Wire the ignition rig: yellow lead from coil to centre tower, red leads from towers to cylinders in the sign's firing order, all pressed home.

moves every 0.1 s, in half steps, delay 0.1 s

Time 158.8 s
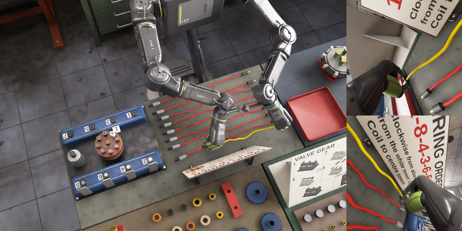C567 R545850365451585484532500405001t514535624i516558625m506544569r490540561l479540555e488785410 L629845389549586516467501595002t515464623i516439625m507455563r490457556l478458551e627805476

R482428536516498463500m500500497r500501497l500500498 L469428532487498536500t502482493i503519492
R484430537515498465500 L468430534489498536500
R484428537513500464500m500500497l500501498 L466432533489498536500
R486428538513500464500t507520492m500501498r499501498 L466432533487498536500
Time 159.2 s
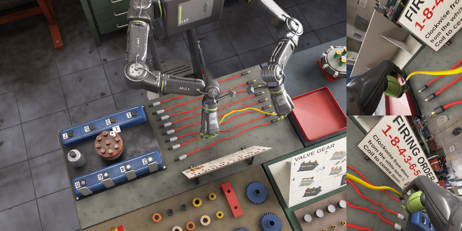C567 R543836372476597493534501406001t513535624i519558626m506544565r490541558l479540553e469778409 L621831396525597507466502594001t515464623i516440625m507455563r490457556l478458551e634803483

R488432538513498464500 L464432533487498536500t503483494i503517494e521490526
R490432539514498462500 L462432534486498538500t503487495i502513495
R492432537514498462500m500501499r500502499l500501499 L461434532487498536500t503485494i502515494
R494434538515498465500t506518493i500481491 L461438532489498536500t502487495i501514495
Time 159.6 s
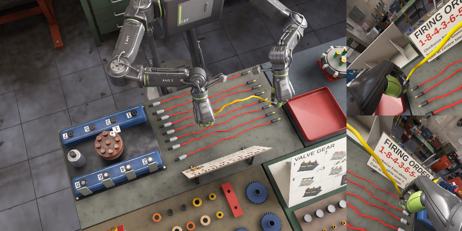C567 R541821380502600502535501406001t514535623i519558626m506545563r490542556l478541551e454776411 L612818402498600497465502594001t515463623i517440625m507455563r490457556l478458551e639802489

R494442538515498465500t506518494i500481492e453494517 L457444530489500536500i501513496
R496446539513498464500t506511497i500488496 L456450532486500538500t502491497i501509497
R498452539513498464500t503509497i501492497 L454456532487498536500t501494498i500507498
R502458540513498464500t501509497 L452462533487498536500t501493498i501508498
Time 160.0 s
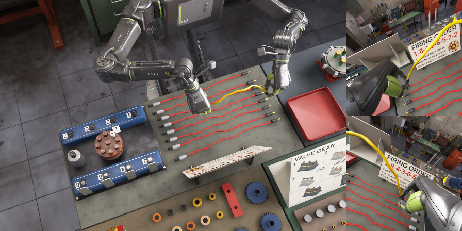C567 R541808388528595512536501407003t518534624i516558625m506545562r490543556l478542550e443776414 L602806408472595488464502593001t516464623i516439625m507455563r490457556l478458551e641803493

R502464539514498462500t499509498i501491497 L450468530487498536500t501493498i501507498
R504468539514498462500 L449472530487498536500i501508498
R504470539513498464500 L449476530487500536500
R505472537513498466500 L449478530487500536500
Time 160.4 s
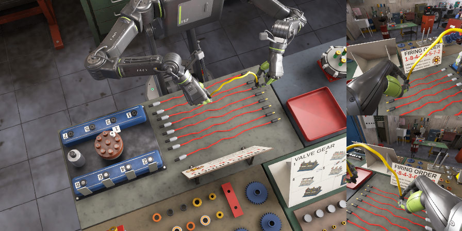C567 R543800397553582521537500407003t518534624i516559626m506545562r490543556l478542550e434779419 L591798414448583478462501592002t516464623i515439625m507455563r490457556l478458551e641808497

R502480526510498476500 L466484521492500525500
L486492510
R501498503 L497498501499500502500
Rt499509497i502490497 L500498500
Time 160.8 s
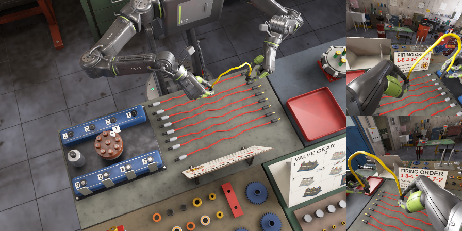C567 R544795402566571527538500408003t517534624i516559626m506545562r490543556l478542550e429782421 L583795419435571473462500592002t516464623i515439625m507455563r490457556l478458551e640813500

hold
hold
R498496506
R500496506 L501498504
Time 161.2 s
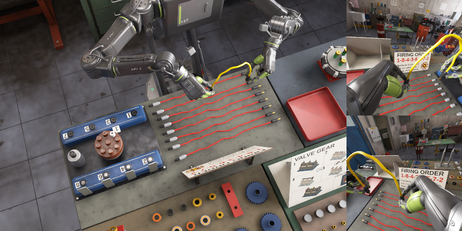C567 R544795402565571527538500408003t516534624i516559626m506545562r490543556l478542550e429782421 L583795418435571473462500592002t516464623i515439625m507455563r490457556l478458551e640813500

Lt500492498i502509498
hold
hold
hold
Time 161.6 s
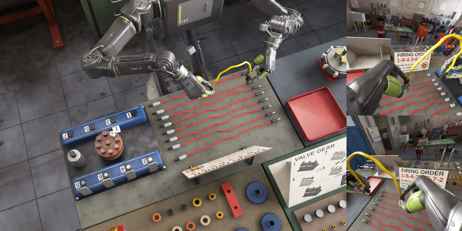C567 R544795403565571527538500408003t516534624i516559626m506545562r490543556l478542550e429782421 L583795418435571473462500592002t516464623i516439626m507455563r490457556l478458551e640813501

R499498502
B500498499
B500492494
B499481486
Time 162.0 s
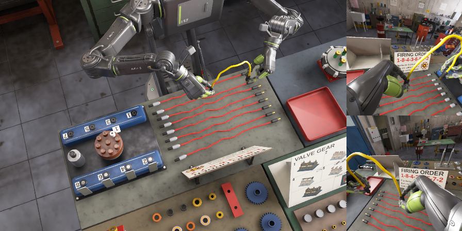C567 R544795402565571527538500408003t516534624i516559626m506545562r490543556l478542550e429782421 L583795418435571473462500593002t515464624i516439626m507455563r490457556l478458551e640813500

B498469476
B498459469
B497451463
B497445458
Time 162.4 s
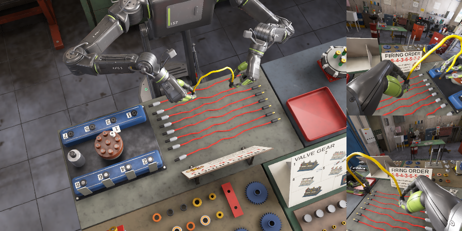C567 R521795396567571522531500405003t516534624i516559626m506545562r490543556l478542550e411782424 L561795409433571478469500595002t515464624i516439626m507455563r490457556l478458551e627813488

B496441455
B496440454
B496442455
B496444457
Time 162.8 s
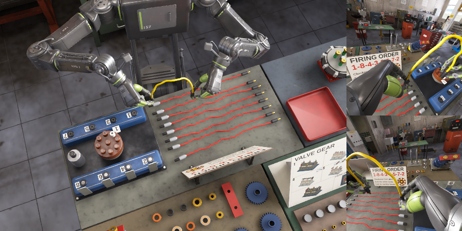C567 R480795390570571513518500402003t516534624i516559626m506545562r490543556l478542550e377782431 L522795397431571487482500598002t515464624i516439626m507455563r490457556l478458551e599813468

B496449461
B497457467
B498465473
Lt501491497i500509497 B499475481
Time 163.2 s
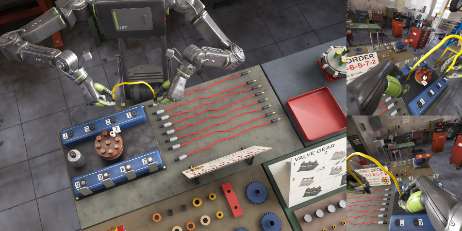C567 R446795389571570505507500400003t516534624i516559626m506545562r490543556l478542550e346782442 L487795392430571495493500600002t515464624i516439626m507455563r490457556l478458551e572813453

B500487490
hold
hold
hold
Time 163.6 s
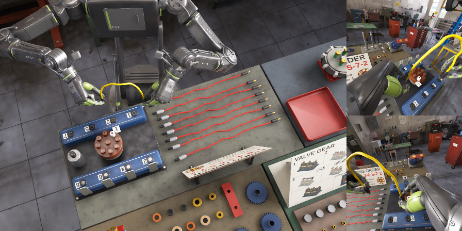C567 R438795389571571503504500400003t516534624i516559626m506545562r490543556l478542550e338782445 L481795391430571497496500600002t515464623i515439625m507455563r490457556l478458551e563813449

hold
hold
hold
hold
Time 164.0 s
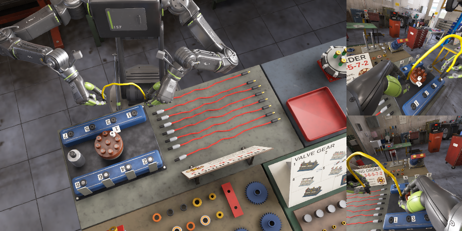C567 R439795389571571503504500400003t516534624i516559626m506545562r490543556l478542550e338782446 L481795391430571497496500600002t515464623i515439625m507455563r490457556l478458551e563813448

hold
hold
R473504467498498500500 L469504479500486500500
R443508432498496500500 L434512457498472500500
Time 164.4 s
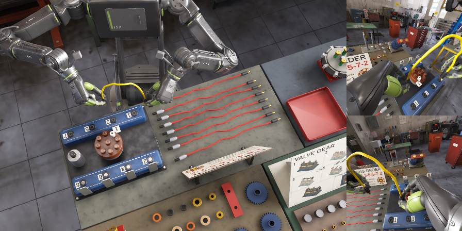C567 R439795388571571503505500400003t516534624i516559626m506545562r490543556l478542550e337782446 L481795390430571496494500600002t515464623i515439625m507455563r490457556l478458551e563813448

R426512413498496500500 L414516444498466500500t502490497i502510497
R428514413498496502500t500511496i501487495 L414514444498466500500t502488496i502512496
R432512417498496502500t500510497i501488496 L418514445498466500500t502486495i503515495
R434512419496496502500t500512496i502486495 L422514447498464500500t502484494i503517494
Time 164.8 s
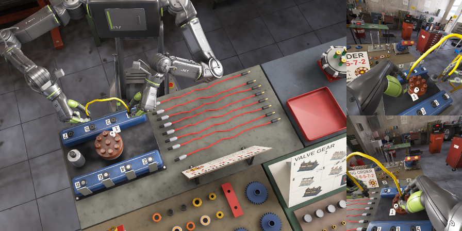C567 R423799370570571505508499400003t515534624i516558625m506545562r490543556l478542550e337784447 L463799377433571479471501596002t516464623i516439625m507455563r490457556l478458551e547815436

R436512419496496502500t501515495i502485494 L422516447498464500500t502482493i503519493
R439514421496496502500t502517494i503483493 L422518449498466500500t502480492i503521491
R441524424496496502500t503519493i504481492e531506467 L428528453498470500500
R451540436t503521492i504479491e531512469 L440542461498474500500
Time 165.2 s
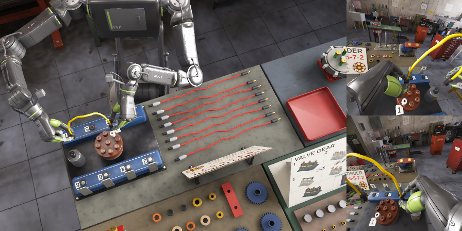C567 R409803352569572506511498401003t515534624i516558625m506545562r490543556l478542550e341787441 L446803365440570462448502585001t516463623i516440625m507455563r490457556l478458551e525814427

R472560463e521526483 L465560477498484500500e460516504
R494574490e508534498 L492572494e497532516
R502564502498500502500t503517494i500482493 L504564504t501483493i502517493e509532518
R504548504t503510497i499489496 L504550506t501489497i501510497e507526514
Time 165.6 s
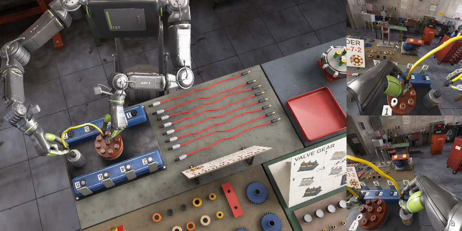C567 R404817345569573507512497401002t514535624i518558625m506545562r490543556l478542550e345792438 L440816360444570456440503580001t516464623i516440625m507455563r490457556l478458551e516817428

R502522504t504508498i500491497 L502524504t501492497i501508497
R500508504
Rt502509497
hold
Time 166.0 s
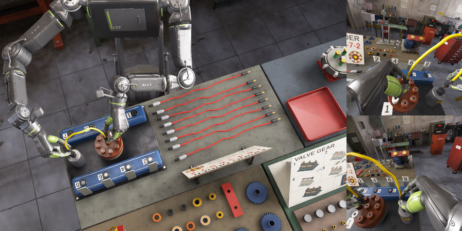C567 R404822345568573506512497401003t516534624i516558625m506545562r490543556l478542550e345795439 L440821360444570455440503580002t516464623i515439625m507455563r490457556l478458551e517821430

hold
hold
R504496502
R504494502 L504496500
hold
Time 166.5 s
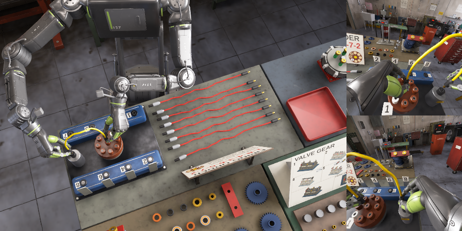C567 R404822345568573506512497401003t516534624i516558625m506545562r490543556l478542550e345795439 L440821360444570456440503580002t516464623i516439625m507455563r490457556l478458551e517821430

L502498502
hold
hold
R498502504 L500502504
R494506506 L498504506
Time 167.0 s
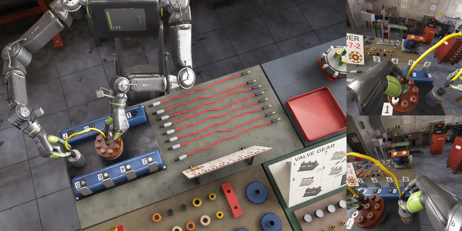C567 R404821345568573506512497401003t516534624i516558625m506545562r490543556l478542550e345794438 L440821360444570456440503580002t516464623i516439625m507455563r490457556l478458551e517821430

R494512504 L498502506
R498516504 L500500504
R502514502 L502504502
R504508502 L502508502
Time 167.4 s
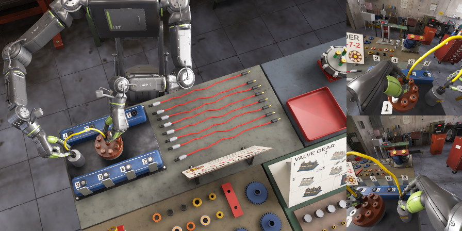C567 R403824346568573506512497401003t516534624i516558625m506545562r490543556l478542550e345796439 L439822360444570456440503580002t516464623i516439625m507455563r490457556l478458551e517821430

R504504502 L502508502
R502504504 L502506504
R502504504 L502504504
R502504504t500509498 L502504502
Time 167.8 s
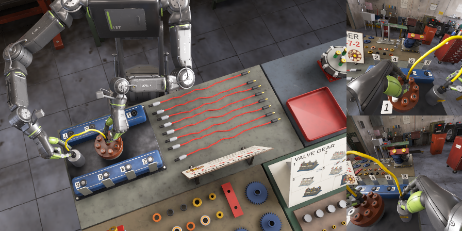C567 R403826345568573506512497401003t516534624i516558625m506545562r490543556l478542550e345797439 L439824360444570456440503580002t516464623i516439625m507455563r490457556l478458551e517822431

L502502502
R502498502 L502500502t500490497i502510497
Rt500511496i502489496 Lt500488496i502513496
Rt500509497i501490497 Lt500486495i502515495
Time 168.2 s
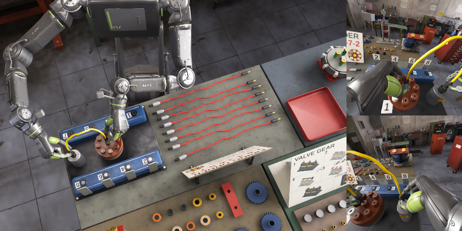C567 R403827346568573506512497401003t516534624i516558625m506545562r490543556l478542550e345797439 L440824360444570455440503580002t516464623i516439625m507455563r490457556l478458551e517823431

Lt500488496i502512496
Lt500486495i502514495
Rt500511497i502488496l500500501 Lt501481493i503520493
R502502502t501516495i503484494 L500504502t502476490i504525490
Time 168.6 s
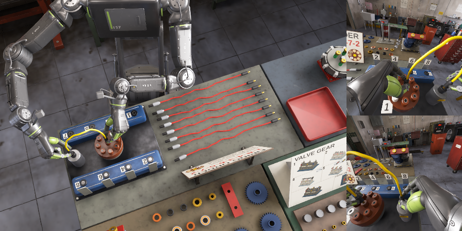C567 R403827346568573506512497401003t515534624i516558626m506545562r490543556l478542550e345797439 L439825360444570456440503580001t516463623i516439625m507455563r490457556l478458551e517823431

R502508504 L500510502t503472487i506529487
R502520506t501519493i503481492 L500522502t504469484i507532483
R500530508t501522492i504477490 L502530502t504467483i505534482
R498534510t502525490i505474488l501500500 L498534506
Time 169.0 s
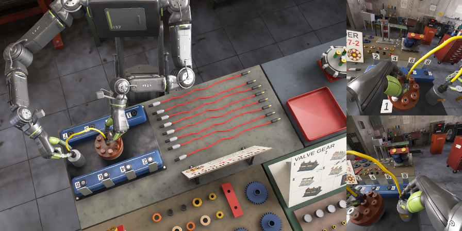C567 R403828346568573506512497401002t515534624i516558625m506545562r490543556l478542551e345798440 L439826360444570455440503580000t515462623i516440625m507455563r490457556l478458551e517824431

R497538512t502529487i506471486 L496538508t503468483
R502540508t503531485i506468483 L494536498e498506504
R506540502t504534483i508464480 L494536492506500498500e498500500
R504538498t503533483 L502530492
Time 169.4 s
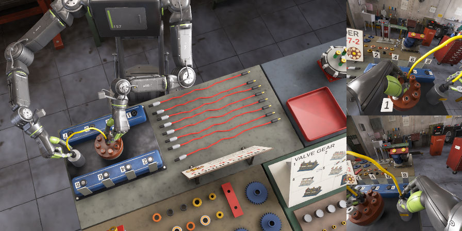C567 R403829346569572504511494401001t517536623i516559626m506545562r490543556l478542551e345800440 L439828360443568454440504580000t518462623i517439625m507455563r490457556l478458551e517825432

R500534494 L508532494
R494534498 L510532498
R490532504 L508532504
R494532508 L502530504
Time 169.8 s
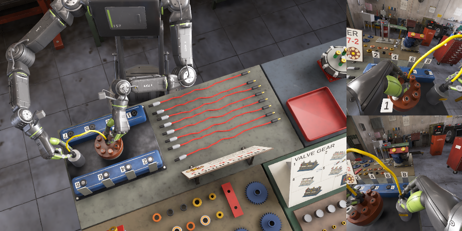C567 R402830346570572505512495401001t518536623i516559626m506545562r490543556l478542551e346800439 L440828360443568454440504580000t519462623i517440625m507455563r490457556l478458551e518825432

R498530508 L496524500
R502514504 L494508498t498469484i506533482
R504498500 L496494496
R504496500 L496492496
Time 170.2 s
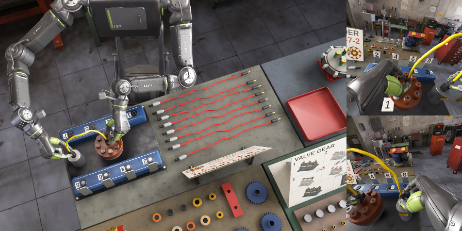C567 R403830346569572505512495401001t517537623i516559626m506545562r490543556l478542551e346800440 L440829361444569454440504580000t521462623i516440625m507455563r490457556l478458551e518825432

hold
hold
Rt503526489i505472487 Lt501475489i505526488
Rt501509497i502490497 Lt500491497i502509497
Rt500499500i500501500 Lt500501500i500499500
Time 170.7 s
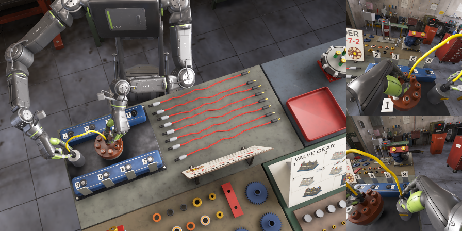C567 R403830346568573506512497401001t516536623i516559626m506545562r490543556l478542551e346799440 L440828360444570455440503580000t519462623i516440625m507455563r490457556l478458551e517824432

Rt500497500i499503500 Lt500503500i500497500
Rt500495500i499504500 Lt500504500i500497500
Rt499495500i499505499m500499505r500498504l501498502
Rm500498507r500499503l500498505 Li500499500
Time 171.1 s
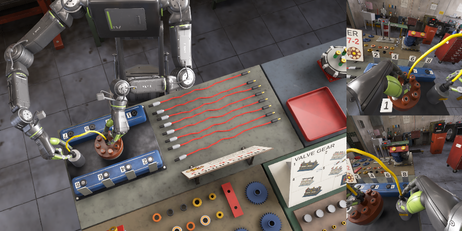C567 R403830346568573506512497401007t516532624i516562626m506545562r490543556l478542551e346799440 L439828360444570456440503580005t519466623i515436625m507455563r490457556l478458551e517824432

Ri500502500m500497506r500498507l500499504
Rm500499505r500500504l500499503 Lt499502500i500501500m500500502r500501502l500501501
R502494502i500499500m500500505r500499503 L504496504t499503501i500501500m500501505r500502503
R500486502m500501504r500500502l500500502 L508490506t497503501m500501506r500503504l501502505
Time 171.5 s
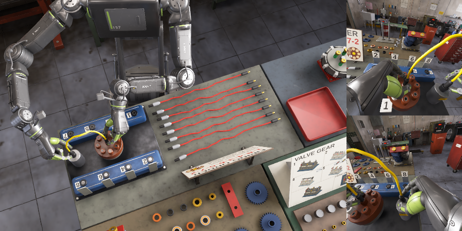C567 R403830346568573506512497401010t516529624i515566626m507543570r490541562l478540556e345799440 L439828360444570455440503580007t519468623i515436625m507455564r490458557l478459551e517824432

R482458501t500500501m500500502r500500502l501500502 L537474516m500501505
R466426501m500501502r500500502e492464498 L567458527i499500500m500500502r500500502e558492504
R474402503r500500502l501500502 L589450520t499501500m500500502r500500502l500500503e572484505
R492394504500500502500 L594448506500502498500t499501500m500501503r500500502e570478505
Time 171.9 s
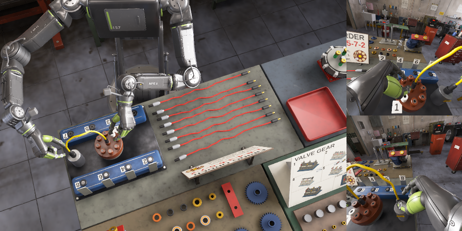C567 R398819345568573506512497401011t515529625i515565625m507543574r490541564l479539558e344795440 L448822364444570455440503580009t516470624i515436625m507457569r490460561l479461556e523823432

R500390504500500506500r500499501 L596448496504506490500r500500502e570466503
R506392504499500512500r500499501l500500501 L594450494507510484500m499500502r500500502l500500502e566456499
R520394505499502520500 L594448494509514478500m499499502r500500502e564448499
R538404510499502528500 L592448496511516476500r500500502e560444501
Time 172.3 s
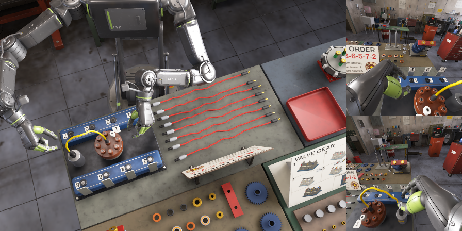C567 R398797345564577505512497401011t515529625i515565625m507544574r490540566l479539559e344784438 L469812363448576461444505583010t516471624i515436626m506457572r490460563l478461558e539817433

R567424515497502534500 L592446496511518474500m500499502r500500502
R587450518498502536500 L590450498511518472500
R597470518498502536500 L586454498511518470500
R595478518498504536500 L582454496513518469500
